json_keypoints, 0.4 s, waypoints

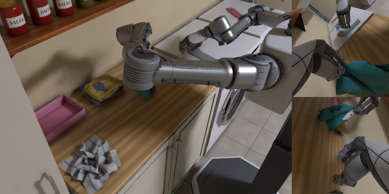R 551 -95 168, 46 -16 -87, 47 88 8, 44, tips 14 21 134, 25 81 135, 6 81 135, -11 82 131. L 634 211 232, 26 -8 -96, -7 99 -10, 0, tips 19 -50 132, 28 -63 136, 5 -60 136, -12 -55 132. Base. Camera -101 976 915, 50 -55 -67, -74 -67 0
{"right": {"points": [495.9, -74.9, 273.0, 536.5, -122.7, 165.8, 566.4, -66.7, 171.1], "thumb": [13.7, 21.2, 134.3], "index": [24.5, 81.1, 135.4], "middle": [6.5, 81.2, 135.3], "ring": [-11.1, 81.6, 131.3]}, "left": {"points": [603.4, 220.8, 347.9, 633.5, 221.2, 231.3, 634.9, 201.4, 233.3], "thumb": [18.7, -50.3, 131.6], "index": [27.5, -62.8, 136.0], "middle": [5.0, -60.4, 135.8], "ring": [-11.6, -55.1, 131.7]}, "base": [0.0, 0.0, 0.000]}

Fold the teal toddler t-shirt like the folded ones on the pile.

{"right": {"points": [536.2, -120.8, 280.9, 551.2, -152.0, 162.5, 582.2, -104.7, 167.6], "thumb": [13.8, 27.5, 133.3], "index": [24.5, 77.7, 135.4], "middle": [6.5, 78.8, 135.3], "ring": [-11.2, 80.0, 131.3]}, "left": {"points": [588.6, 262.7, 349.7, 614.8, 269.6, 232.3, 615.9, 249.6, 233.1], "thumb": [21.9, -79.0, 115.2], "index": [21.1, -39.6, 125.3], "middle": [5.3, -48.0, 129.7], "ring": [-11.6, -55.0, 131.7]}, "base": [0.3, -0.1, 0.000]}
